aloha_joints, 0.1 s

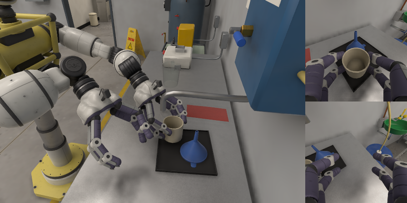R joints 91 48 -83 111 -139 94 -6, 874 -426 156, 71 -35 -61, -44 -90 0, 122, tips 29 -74 235, 29 74 234, -29 74 235, -29 -75 235. L joints 74 0 -64 70 -144 62 -55, 986 -206 78, 69 -41 -60, -50 -86 0, 75, tips 30 49 235, 29 -51 234, -29 -52 235, -29 51 235. Torso joints 549. Camera 1068 -825 661, -22 78 -58, 97 26 -1
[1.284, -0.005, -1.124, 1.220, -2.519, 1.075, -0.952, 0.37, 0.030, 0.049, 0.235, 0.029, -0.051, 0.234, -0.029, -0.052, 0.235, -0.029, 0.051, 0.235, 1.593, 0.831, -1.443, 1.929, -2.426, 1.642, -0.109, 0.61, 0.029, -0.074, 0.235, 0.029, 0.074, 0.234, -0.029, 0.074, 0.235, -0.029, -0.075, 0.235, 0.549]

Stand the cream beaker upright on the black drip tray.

[1.280, -0.003, -1.127, 1.223, -2.529, 1.067, -0.946, 0.30, 0.030, 0.040, 0.233, 0.029, -0.038, 0.232, -0.029, -0.037, 0.232, -0.029, 0.037, 0.232, 1.593, 0.832, -1.443, 1.930, -2.426, 1.641, -0.109, 0.61, 0.029, -0.074, 0.235, 0.029, 0.074, 0.234, -0.029, 0.074, 0.235, -0.029, -0.075, 0.235, 0.549]
